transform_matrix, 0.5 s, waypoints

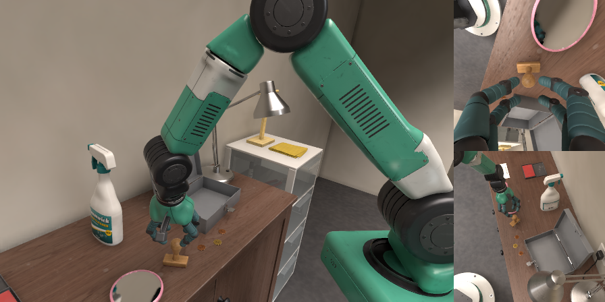R 466 -228 104, -8 -36 -93, 98 -21 0, 30, tips 18 -23 146, 18 23 145, -18 23 145, -18 -23 145. Camera 472 326 534, -18 -92 -34, -98 16 10
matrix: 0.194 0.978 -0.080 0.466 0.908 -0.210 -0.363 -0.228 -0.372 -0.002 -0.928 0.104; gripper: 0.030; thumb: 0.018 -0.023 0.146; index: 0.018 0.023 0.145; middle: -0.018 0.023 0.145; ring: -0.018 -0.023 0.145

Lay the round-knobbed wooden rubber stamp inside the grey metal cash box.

matrix: 0.194 0.978 -0.080 0.461 0.908 -0.210 -0.363 -0.241 -0.372 -0.003 -0.928 0.069; gripper: 0.017; thumb: 0.018 -0.019 0.146; index: 0.018 0.018 0.146; middle: -0.018 0.018 0.146; ring: -0.018 -0.018 0.146
